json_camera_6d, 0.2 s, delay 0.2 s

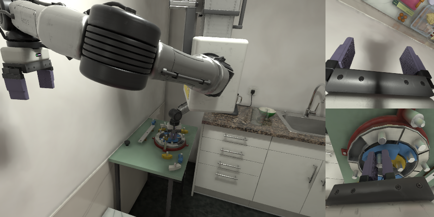R 76 203 1325, -6 93 36, -100 -2 -10, 13. L -335 -52 480, -6 93 36, -3 36 -93, 94. Base. Camera 1572, 6 -93 -36
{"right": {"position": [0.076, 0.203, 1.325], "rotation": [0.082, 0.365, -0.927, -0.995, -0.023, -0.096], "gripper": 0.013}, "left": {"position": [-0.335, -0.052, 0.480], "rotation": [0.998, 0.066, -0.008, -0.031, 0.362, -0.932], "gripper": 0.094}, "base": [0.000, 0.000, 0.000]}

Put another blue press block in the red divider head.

{"right": {"position": [0.073, 0.228, 1.334], "rotation": [0.082, 0.365, -0.927, -0.995, -0.023, -0.097], "gripper": 0.000}, "left": {"position": [-0.336, -0.052, 0.480], "rotation": [0.998, 0.066, -0.008, -0.031, 0.362, -0.932], "gripper": 0.094}, "base": [0.000, 0.000, 0.000]}
